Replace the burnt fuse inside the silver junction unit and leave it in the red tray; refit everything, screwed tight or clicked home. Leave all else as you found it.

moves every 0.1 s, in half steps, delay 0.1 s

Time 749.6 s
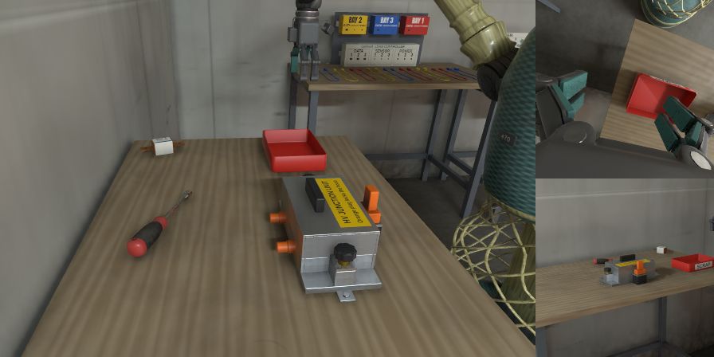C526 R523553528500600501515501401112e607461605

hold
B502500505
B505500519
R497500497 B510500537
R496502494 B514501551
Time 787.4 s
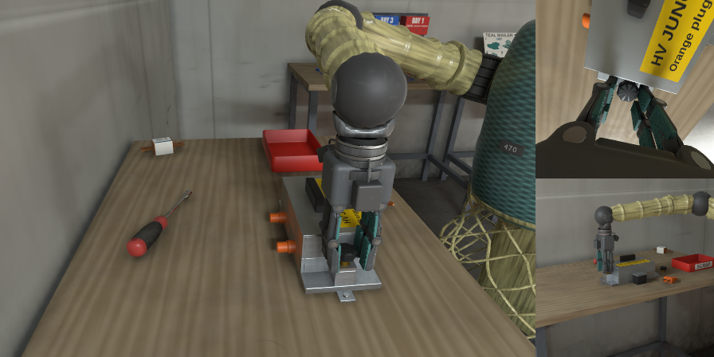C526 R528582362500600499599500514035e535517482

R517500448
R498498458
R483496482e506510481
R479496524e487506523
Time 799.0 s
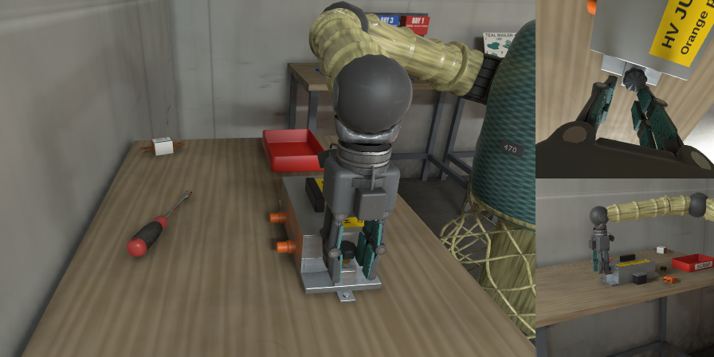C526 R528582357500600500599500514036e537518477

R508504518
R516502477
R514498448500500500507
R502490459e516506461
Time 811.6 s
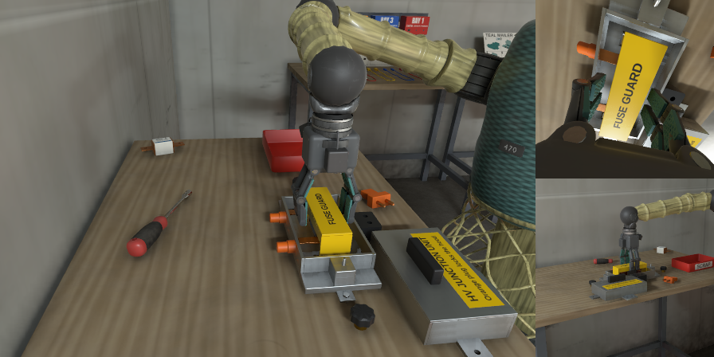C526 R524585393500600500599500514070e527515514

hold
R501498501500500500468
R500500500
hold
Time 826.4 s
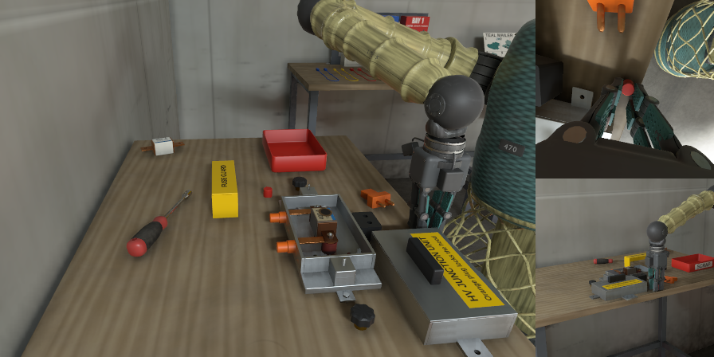C526 R573596402500600500599500514018e529510511

hold
hold
hold
R499486499
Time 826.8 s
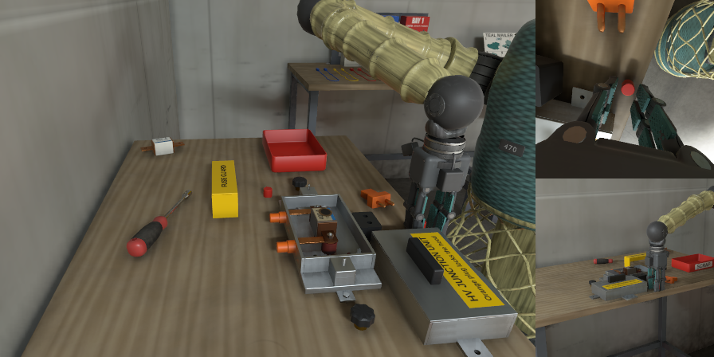C526 R573596402500600500599500514033e529510511

R496458496
R478438488e508478510
R449434476e505486507
R422446464e503496497
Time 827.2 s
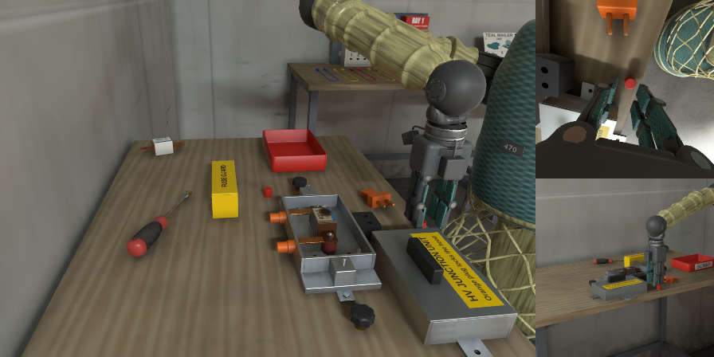C526 R571588400500600500599500514033e530507512

R407464457e501504487
R405484453e499512477
R401494451e499516472
R400500453e498520469
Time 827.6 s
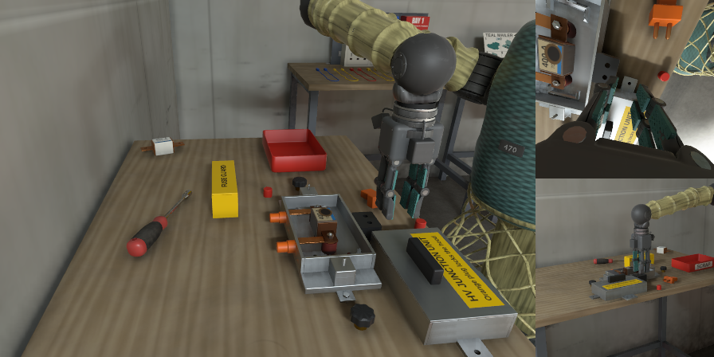C526 R553579391501600500599499514033e530507510

R400502453e500522465
R413502459e501520466
R436502469e503512473
R461504481e502508480
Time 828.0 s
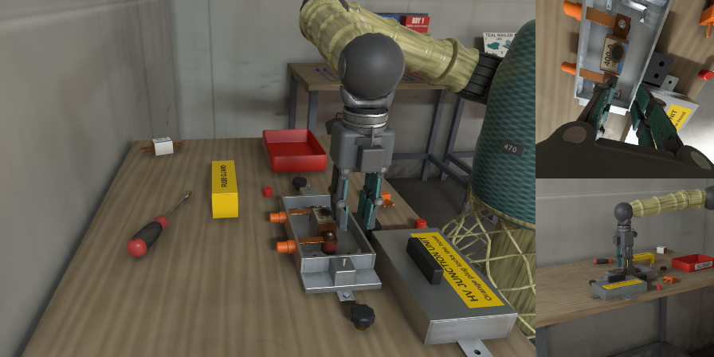C526 R532579382501600500599499514033e530512502

R478502488e501506490
R490502493
R497500497
hold
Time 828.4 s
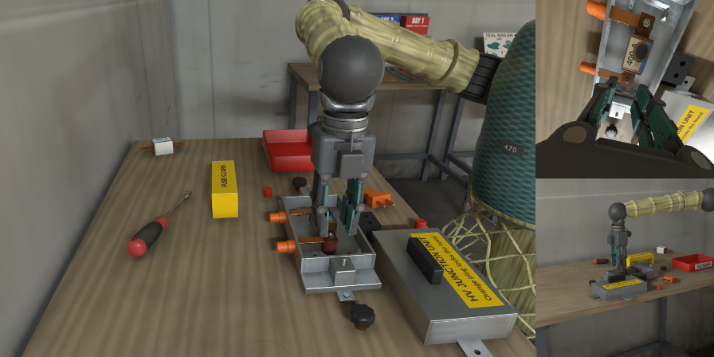C526 R526579378500600500599500514033e530514499

hold
hold
hold
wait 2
R503518500500500500483
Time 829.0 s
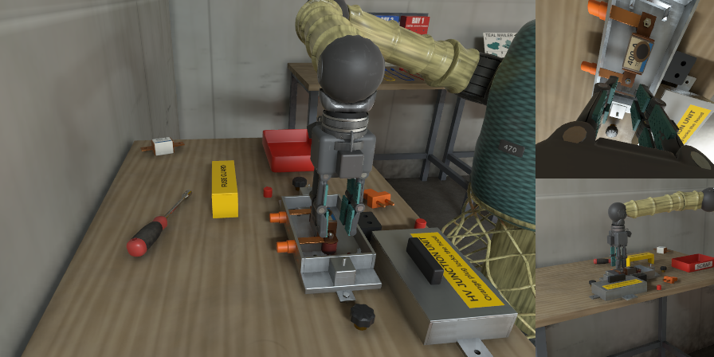C526 R526579378500600500599500514033e530513499

R503536500
R503538500
R501528499e494516500
R501516501
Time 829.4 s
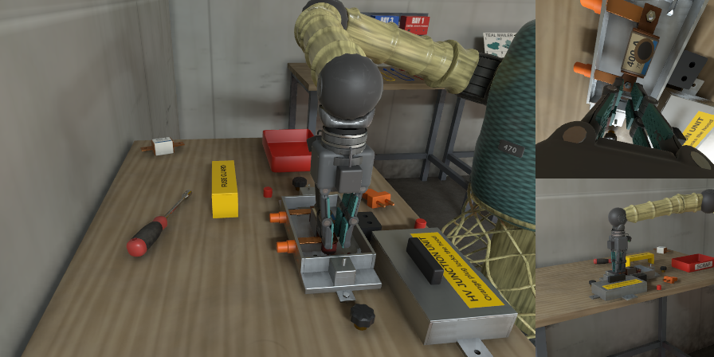C526 R526586378500600500599500514016e530515499

R500506500
hold
hold
R499500504500500500497
R500498503
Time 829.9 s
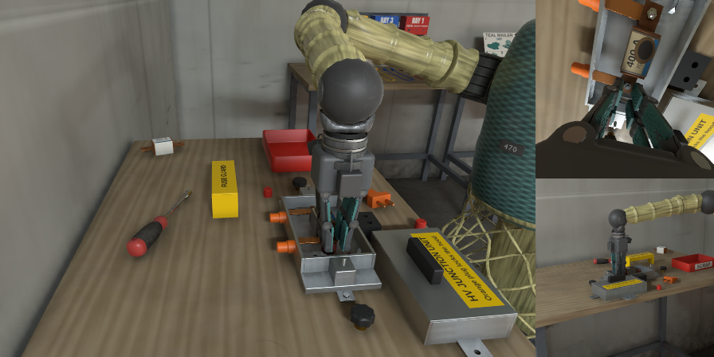C526 R526587378500600500599500514016e529516499

R506498481
R509496460
R504498466e508506467
R494498489e501508493
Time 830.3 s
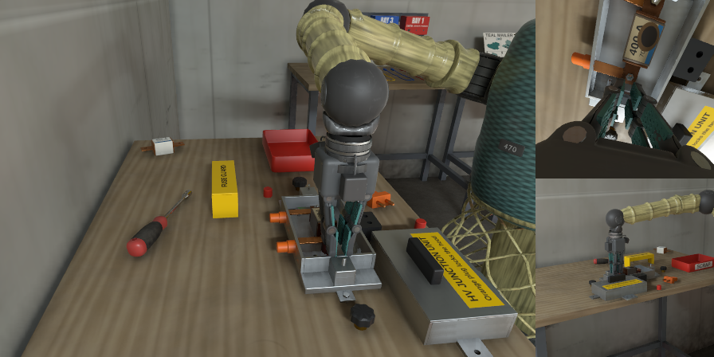C526 R527586374500600500599500514013e530516495

R487498529e492500530
R490498553e486496552
R501500541
R506500514
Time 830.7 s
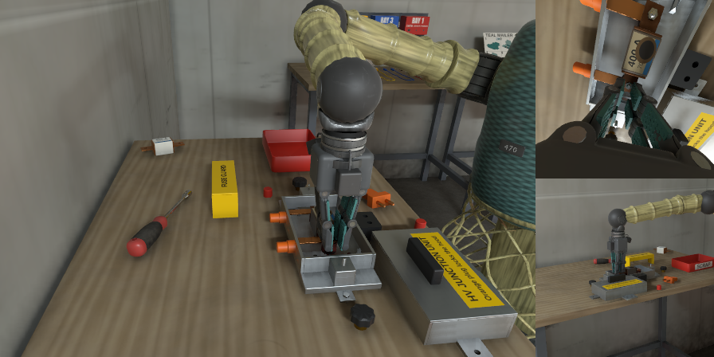C526 R526586380500600500599500514013e529517499

R511502473
R511500448
R503498457
R492498488
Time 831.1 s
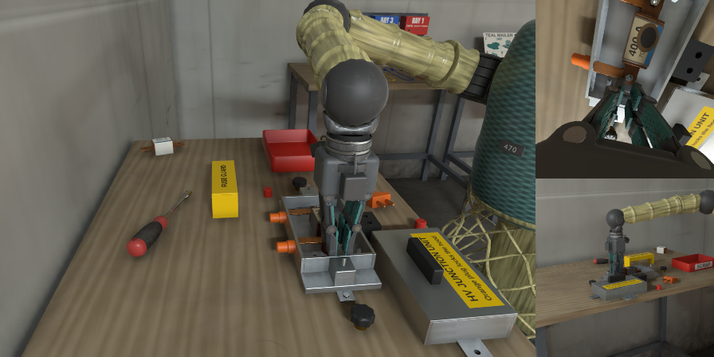C526 R528586374500600500599500514013e530516496

R489498528e490504529
R491500551e484502553
R501500541e489498542
R506500514
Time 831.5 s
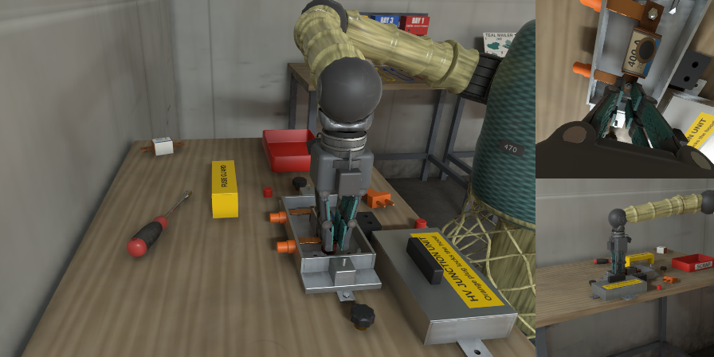C526 R526586379500600500599500514013e529516499

R511502473
R511502448
R503500457
R494498486e502506489
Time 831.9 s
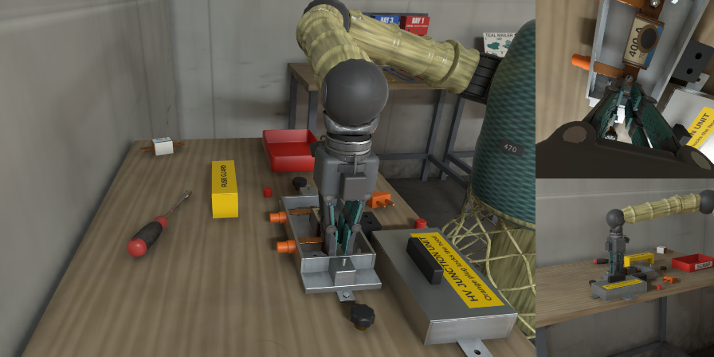C526 R527586374500600500599500514013e530516496

R489496528e490506529
R491500551e486498555
R501500541e489498542
R506500514e498496514
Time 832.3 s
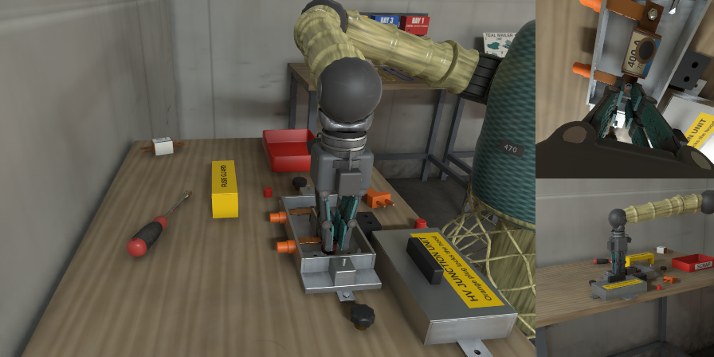C526 R526586380500600500599500514013e529516499

R511502473e507500474
R511500446e514502448
R503500457e511506458
R494498486
